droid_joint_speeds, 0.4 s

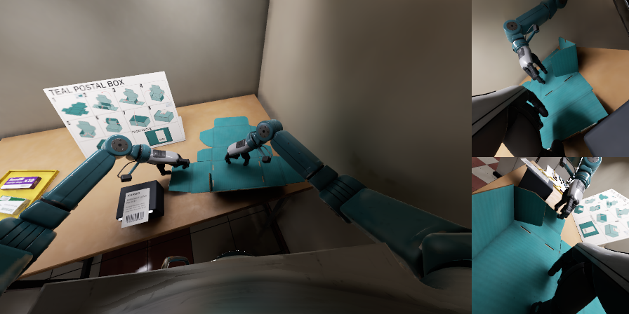R joints 40 14 -39 76 57 -70 -46, 495 -49 857, 2 0 -100, 24 97 0, 34, tips 15 13 124, 15 80 125, 6 43 74. L joints 37 39 -40 83 87 -64 -63, 471 193 868, 3 -13 -99, -21 97 -13, 28, tips 16 -17 107, 16 -76 107, 6 -44 74. Torso joints 369. Base. Head -6 54. Camera 118 -6 1416, 59 -6 -81, -10 -99 0

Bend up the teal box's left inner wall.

[0.00, 0.00, 0.00, 0.00, 0.00, 0.00, 0.00, 0.80, 0.000, 0.000, 0.000, 0.000, 0.000, 0.000, 0.000, 0.000, 0.000, 0.03, 0.01, 0.00, 0.09, -0.02, -0.03, 0.11, 0.76, 0.000, 0.000, 0.000, 0.000, 0.000, 0.000, 0.000, 0.000, 0.000, 0.000, 0.000, 0.000, 0.000, 0.00, 0.00]
